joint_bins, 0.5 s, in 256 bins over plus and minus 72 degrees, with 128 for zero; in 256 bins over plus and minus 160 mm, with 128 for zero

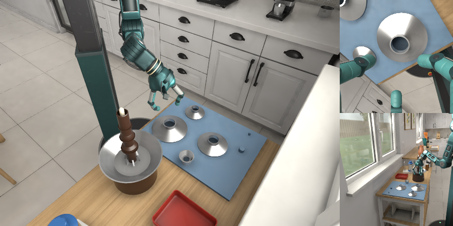R joints 94 10 99 44 -91 129, 154 -367 191, 17 9 -98, -85 52 -10, 70, tips 0 -43 152, 38 22 152, -37 21 152. Torso joints 815. Base. Camera 29 -981 750, 16 69 -71, 98 -22 0

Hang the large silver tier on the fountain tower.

128 128 126 128 129 127 121 128 128 128 128 128 128 128 128 128 92 128 128 128
